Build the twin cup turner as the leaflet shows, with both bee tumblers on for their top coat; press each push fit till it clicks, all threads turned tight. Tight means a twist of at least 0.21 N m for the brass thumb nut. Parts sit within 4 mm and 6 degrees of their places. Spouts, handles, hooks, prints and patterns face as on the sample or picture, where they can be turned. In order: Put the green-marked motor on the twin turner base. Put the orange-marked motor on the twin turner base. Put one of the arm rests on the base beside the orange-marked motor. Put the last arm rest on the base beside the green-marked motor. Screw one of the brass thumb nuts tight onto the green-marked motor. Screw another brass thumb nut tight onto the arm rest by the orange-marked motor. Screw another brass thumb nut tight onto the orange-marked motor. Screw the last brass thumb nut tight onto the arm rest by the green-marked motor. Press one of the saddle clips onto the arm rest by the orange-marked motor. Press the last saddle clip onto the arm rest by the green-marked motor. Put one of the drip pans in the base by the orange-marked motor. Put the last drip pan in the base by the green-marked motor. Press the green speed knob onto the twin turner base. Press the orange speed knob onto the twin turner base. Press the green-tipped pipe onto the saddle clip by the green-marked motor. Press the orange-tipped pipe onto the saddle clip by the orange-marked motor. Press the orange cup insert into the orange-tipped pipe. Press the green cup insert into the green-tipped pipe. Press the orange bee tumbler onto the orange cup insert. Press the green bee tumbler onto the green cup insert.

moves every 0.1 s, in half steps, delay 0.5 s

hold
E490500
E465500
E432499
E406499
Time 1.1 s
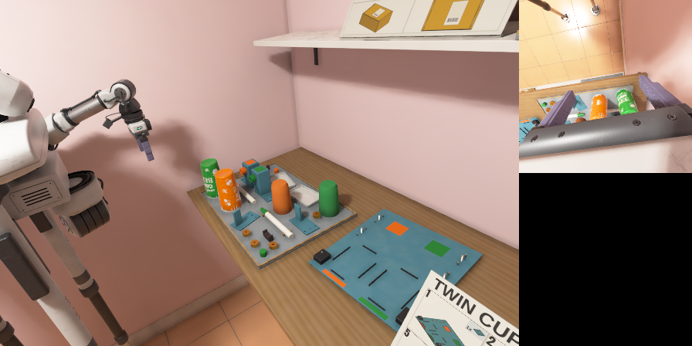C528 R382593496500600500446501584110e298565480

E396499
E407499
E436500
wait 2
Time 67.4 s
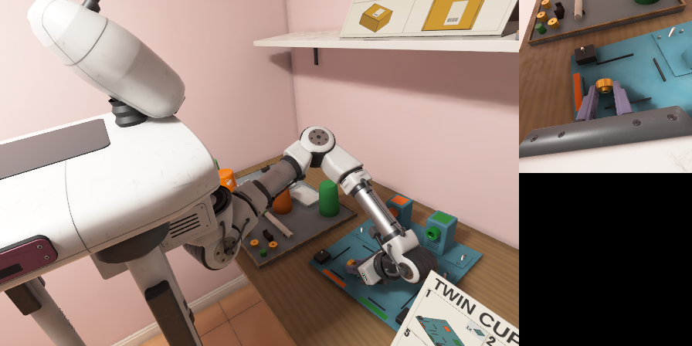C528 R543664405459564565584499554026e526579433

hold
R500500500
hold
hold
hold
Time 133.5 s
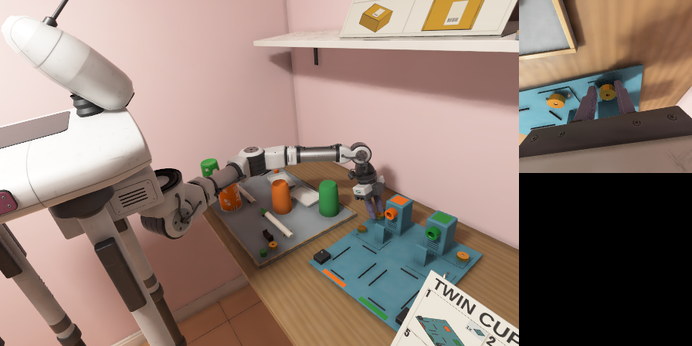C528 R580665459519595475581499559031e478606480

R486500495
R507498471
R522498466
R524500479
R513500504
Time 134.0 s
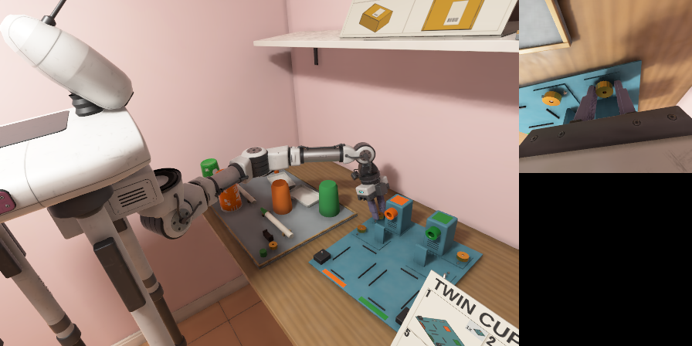C528 R581665459518595474582501558031e480607479

R493500529e497494506
R479500535
R477500520
R487500496
R507500471
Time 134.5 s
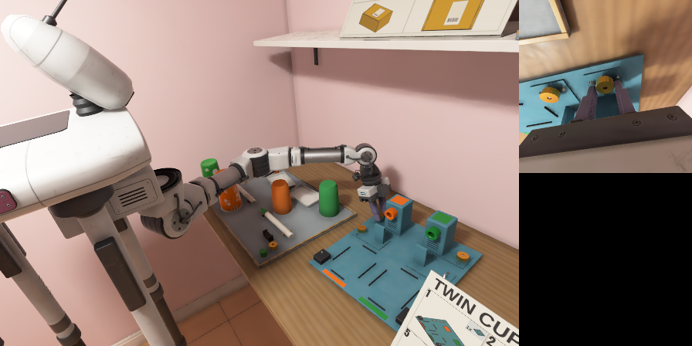C528 R583665456518595474581500558030e481607477

R521498465
R524500479
R513500504
R493500529
R479500535e481494518
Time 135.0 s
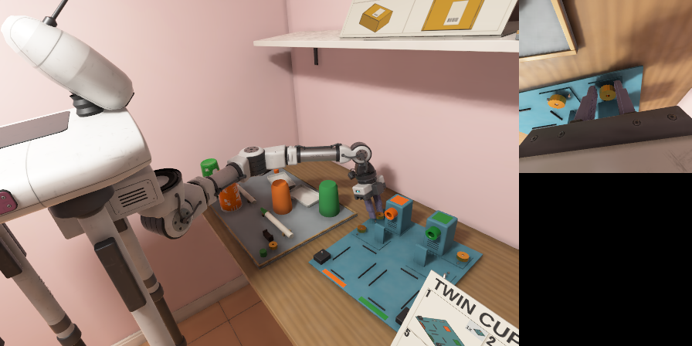C528 R579665460518595474581500558031e478607480

R476500521
R487498496
R507500471
R522500466
R524500479
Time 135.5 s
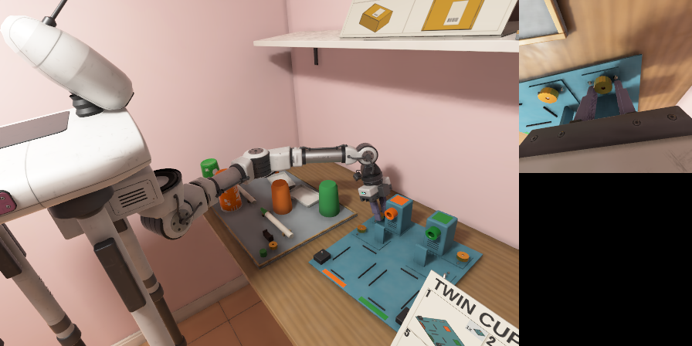C528 R582665457518595473582501558031e481607477

R513500504
R493500529
R478500537
R476500521e479492521
R486500495
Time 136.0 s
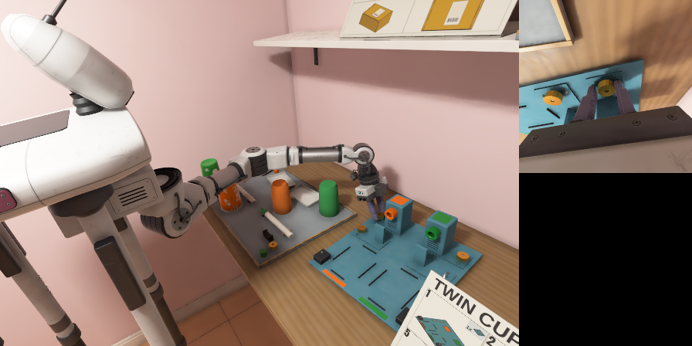C528 R582665457519595474581500558031e480607478

R507498471
R521498465
R524498479
R513500504
R493500529
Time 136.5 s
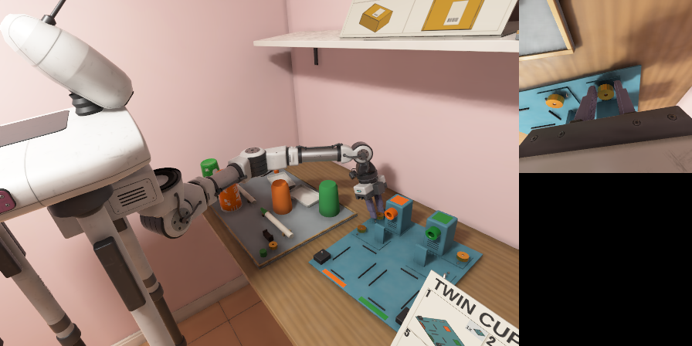C528 R580665460518595474581501558030e478607480

R479500535
R477500520
R486500495
R507500471e511492494
R522500466
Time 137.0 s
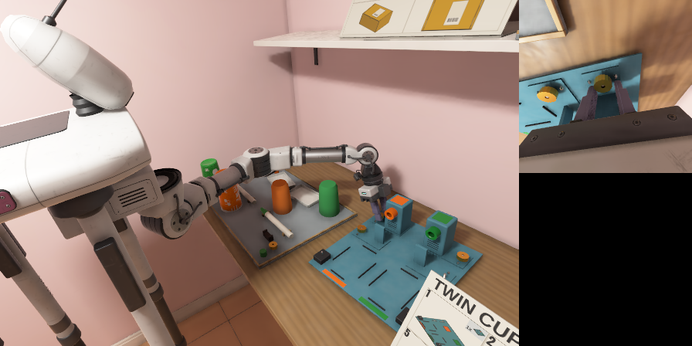C528 R583665456518595474582501558031e482607477

R524500479
R513500504
R493500529
R479500535
R476500521
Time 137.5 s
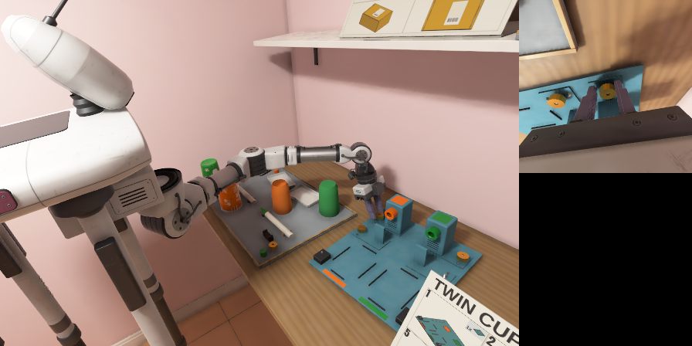C528 R580665459519595474581500559031e478606480

R487500496
R507500471
R521500465e524494482
R524500479
R513500504
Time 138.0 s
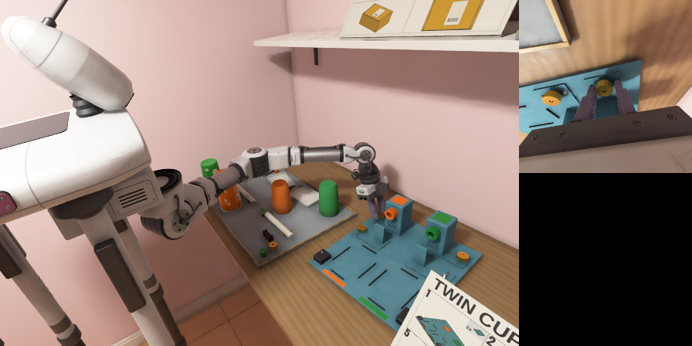C528 R581665459518595473582501558031e480607479

R493500529
R478500537
R476500521
R487500496
R508500470
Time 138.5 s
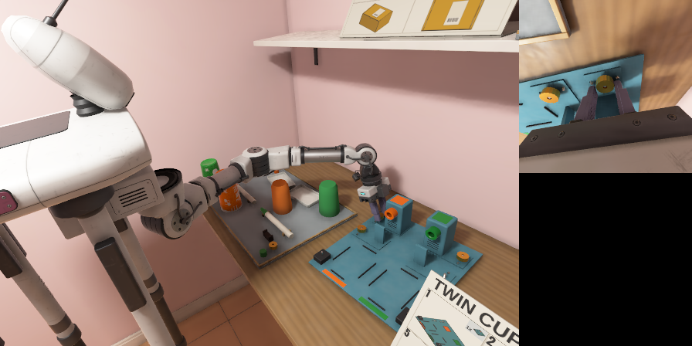C528 R583665456518595474581500558030e481606477

R521500465e524494482
R523500480
R513500506
R493500529
R479500535
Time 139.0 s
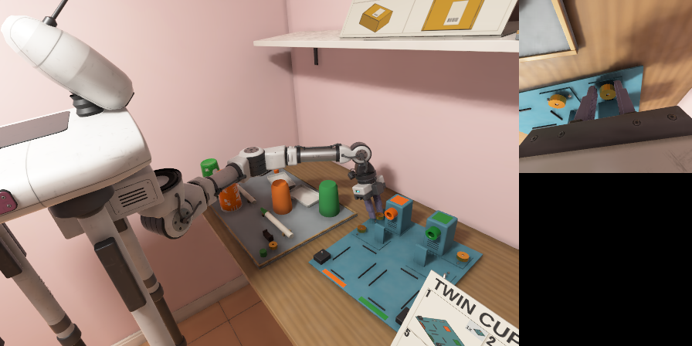C528 R579665460518595474581500558031e478607480

R476500521
R486500495
R507498471
R518498462e526492483
R513500471
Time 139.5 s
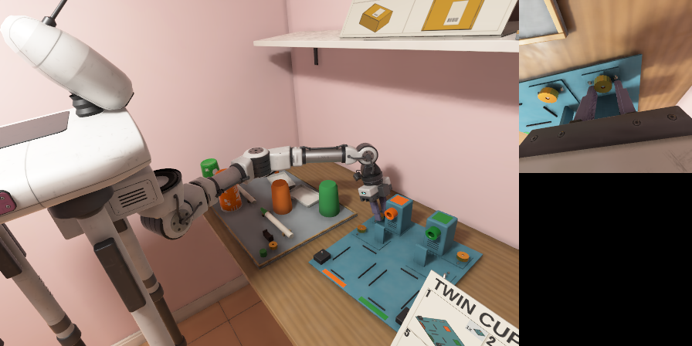C528 R582665457518595473582501558031e481607477

hold
hold
R507500498
R510500506
R498500523
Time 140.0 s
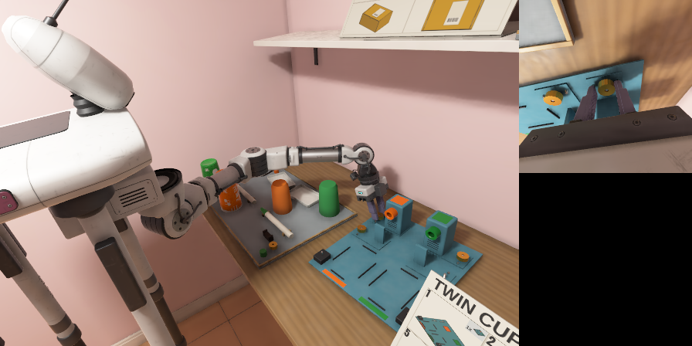C528 R581665457519595474581500559031e480606479

R482500535
R475500528
R479498505
R500498476
R519498463e520492483
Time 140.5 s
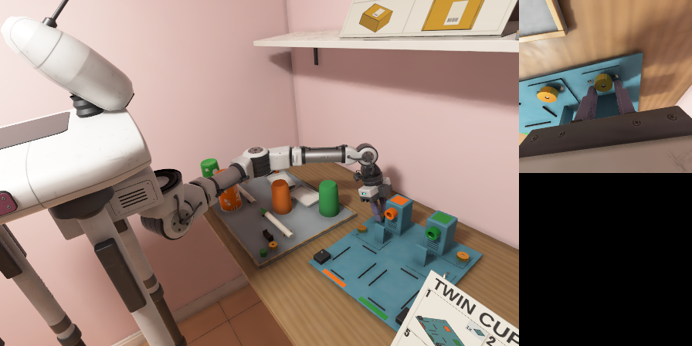C528 R583665456518595474581500558031e482606477

R525500472
R519500493
R498502523
R481500537
R476500527
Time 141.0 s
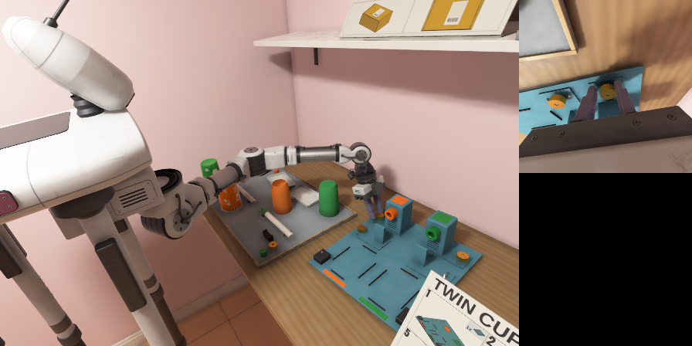C528 R580665459519595474581500559031e478607480

R481498507
R502498477
R518500465e526492483
R524500473
R519500493
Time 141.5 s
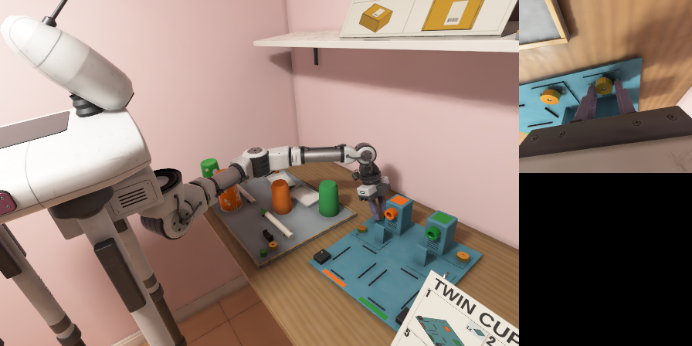C528 R581665458518595473582501558031e480607478

R506500514
R494500519
R491500516501492499500
R492500509503486500469
R495500503501488501500
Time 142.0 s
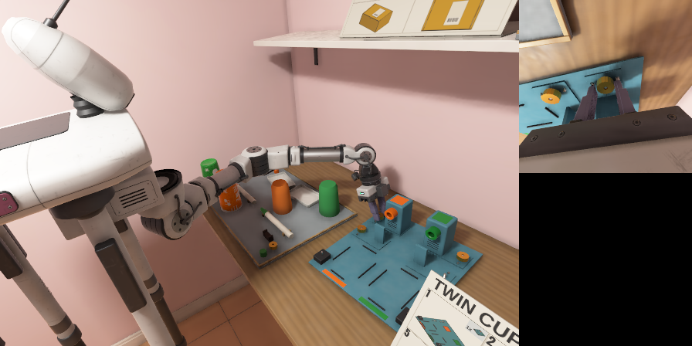C528 R582665456518595474581500558030e481606478

R497500500500496500500
hold
hold
hold
hold
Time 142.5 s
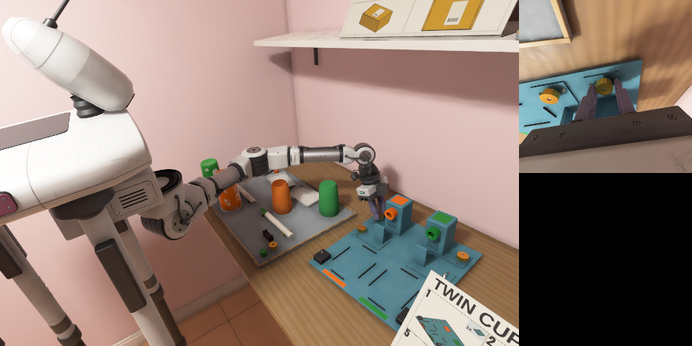C528 R582665458519595475579500562030e480606479

R500500500500508500500
R500500500500516500500
R500500500500520500500
R500500500500520500500
R500500500500518500500
R500500500500514500500
hold
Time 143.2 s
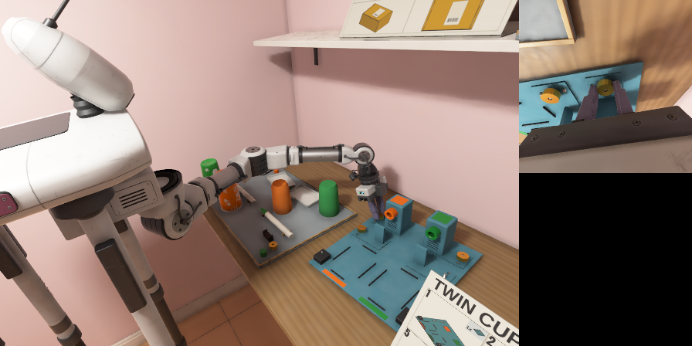C528 R581665458519595475578501562027e479606479

hold
R500500500500504500515
hold
hold
hold
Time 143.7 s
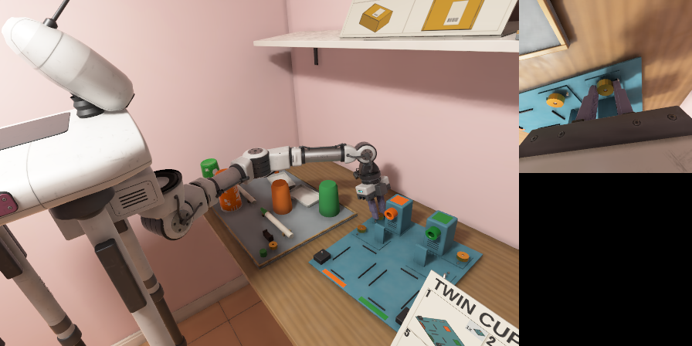C528 R581665458515595472586501550027e481607477

hold
hold
hold
hold
R497476500e497484503
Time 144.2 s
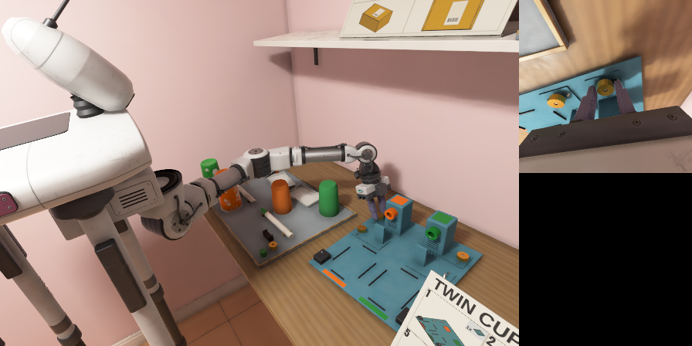C528 R581665458515595472587501549038e482607477

R493452499e491470508
R480436495
R463438491
R441450488501506499500e447468538
R418468483504514498500
R397488478507524501500
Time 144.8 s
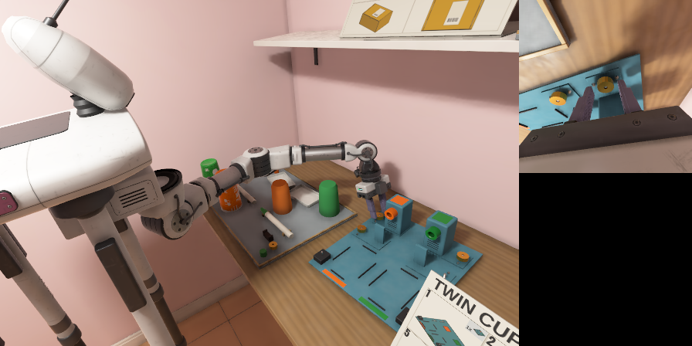C528 R581662458514595472588501548042e482606477

R382500476507532501496e415492545
R375508475507536501500e417492539
R375508475509536502494e417494533
R375506475509536502500e419496527
R375506475507536501500e418498523
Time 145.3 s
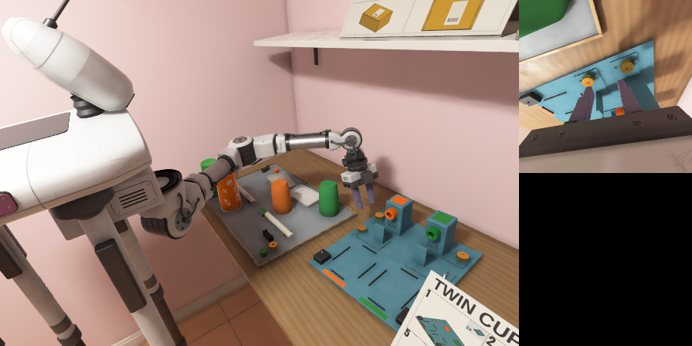C528 R566649455514595474591498542042e470598485

R374506476506538503500e420494517
R374506476506538503500e419494513
R375506475504538504500
R380508476504536504500
R391510478504528504500e428500503
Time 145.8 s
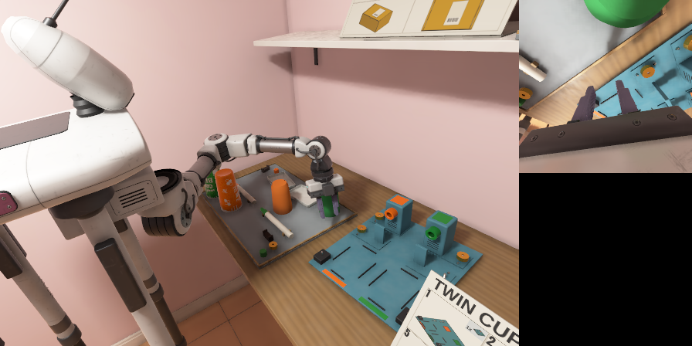C528 R533651448506598479599496511036e448596495

R407512481502520504500e438496498
R430514486500514503500e452506497
R454514488e467512498
R478508494e483502498
R493504499e497498497
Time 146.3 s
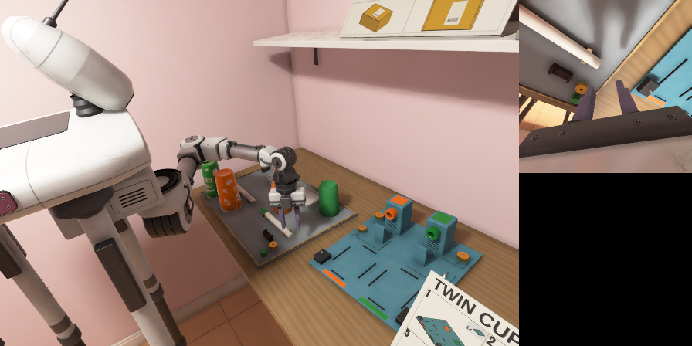C528 R500652442498599484598498479036e426596499

Re501500499
hold
R500502500
R501518499
R500534497
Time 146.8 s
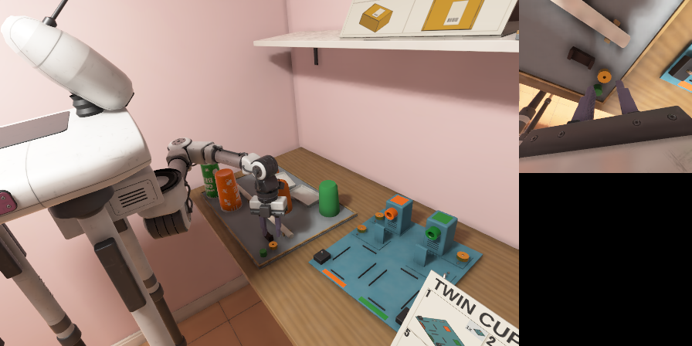C528 R487655439496599485596499471036e414596498

R500542497
R499540499501500501500
R500532500
R501522499
R501512499
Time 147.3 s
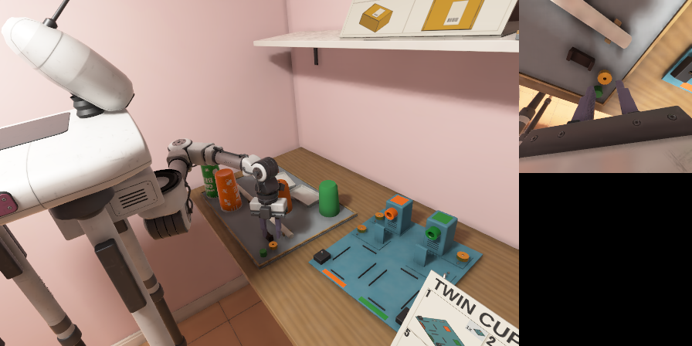C528 R487658439496599485596500471036e414597498

hold
hold
R500500500500500500464
hold
hold
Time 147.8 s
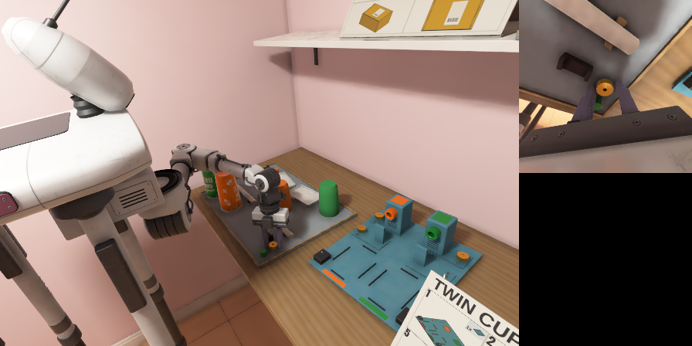C528 R487666438495599485596501471036e415602499

hold
hold
hold
R501476499
R507454498e504472501
R521440492e526466501
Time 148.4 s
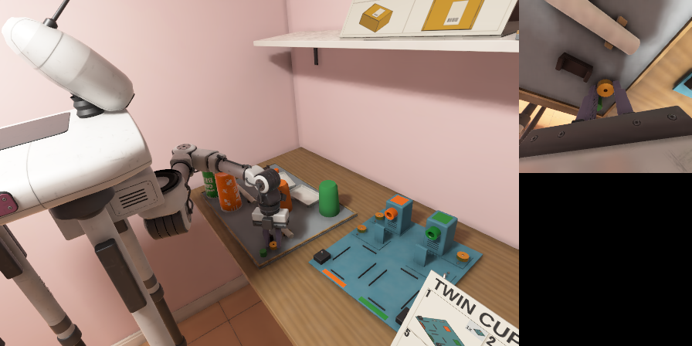C528 R487667438495599485596501471027e415603499

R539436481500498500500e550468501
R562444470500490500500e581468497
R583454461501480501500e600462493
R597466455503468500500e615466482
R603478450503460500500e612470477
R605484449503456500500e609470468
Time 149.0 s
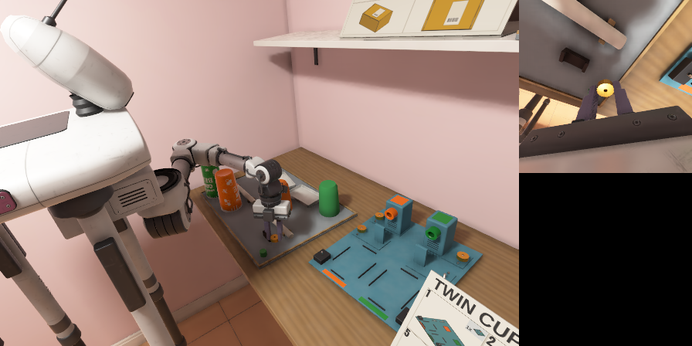C528 R490657437495599485596500471027e418598499

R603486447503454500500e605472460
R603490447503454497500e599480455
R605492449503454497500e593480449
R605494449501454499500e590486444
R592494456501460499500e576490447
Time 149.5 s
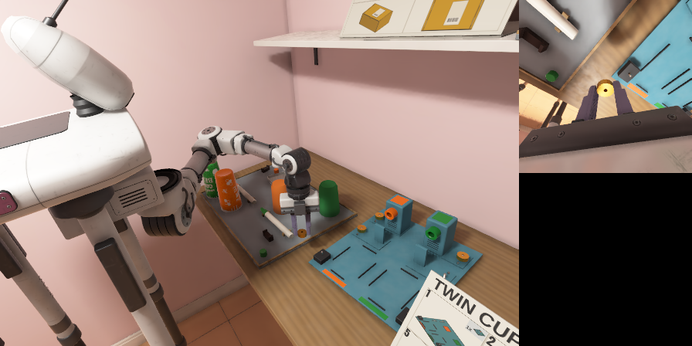C528 R514647425498599486600502497027e444589495

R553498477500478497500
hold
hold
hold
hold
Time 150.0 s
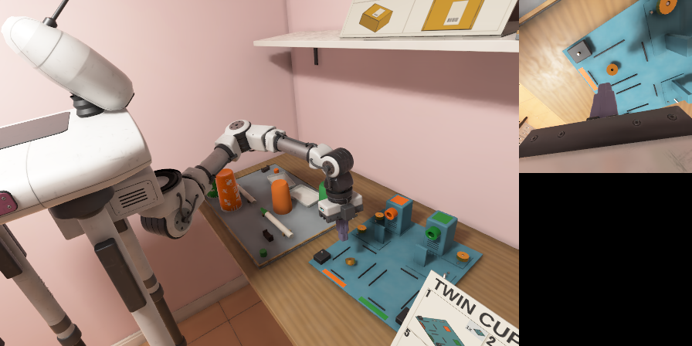C528 R541644411503599489593501538000e471583482

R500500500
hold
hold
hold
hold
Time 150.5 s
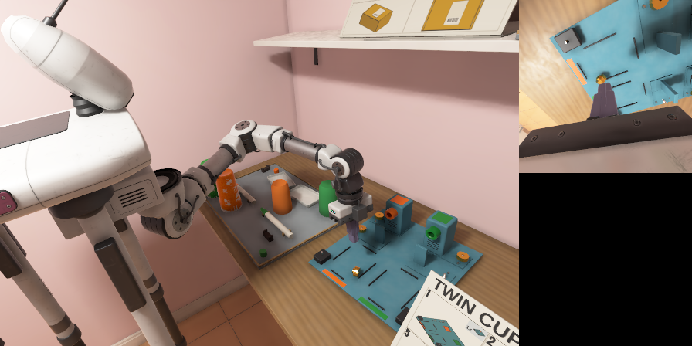C528 R545644409505599489590500543000e476583479

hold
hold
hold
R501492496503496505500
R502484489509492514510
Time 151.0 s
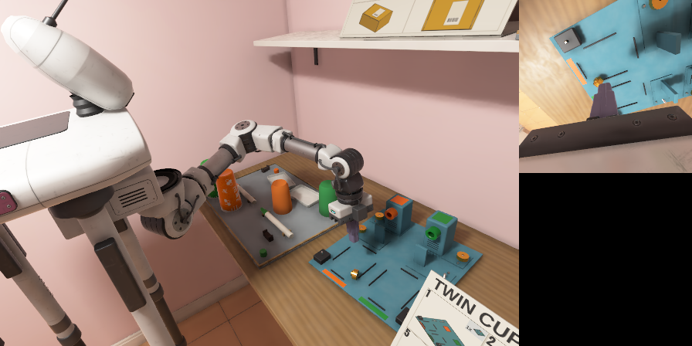C528 R545644409505599489590500543000e476583479

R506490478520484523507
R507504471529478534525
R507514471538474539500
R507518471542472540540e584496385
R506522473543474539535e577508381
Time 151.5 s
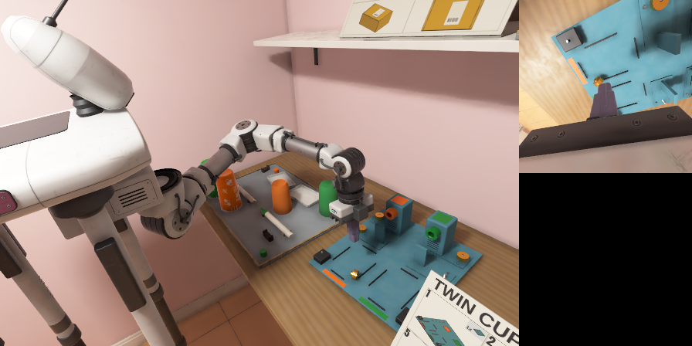C528 R545643409503600491589502545000e477582478

R504524474546476536500e566512374
R503524476547476534500e556514368
R503522476547478531500e545520366
R502524480538484523500e532520383
R502526486525492514500e516510410
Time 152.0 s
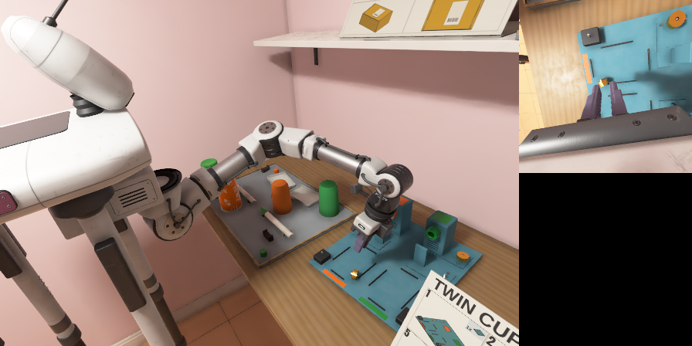C528 R547645401470594518575512565024e496578455

R501516493512496505500e506500452
hold
R500500503500500500500
hold
hold
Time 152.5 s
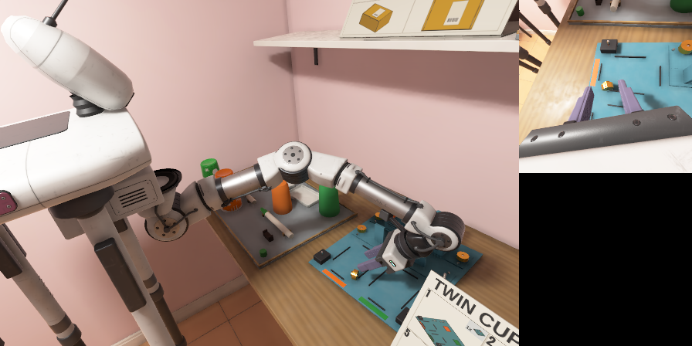C528 R548651395441569542559502581043e510583422

R495514503
R489530506
R485540511500498500500
R485542511
R485540508e501512511
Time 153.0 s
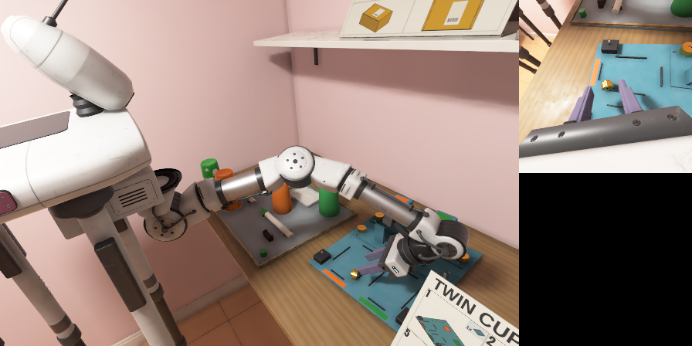C528 R548653395440567543558500581043e511583416

R488534508e500506506
R491526508
R493518505
hold
R500502500
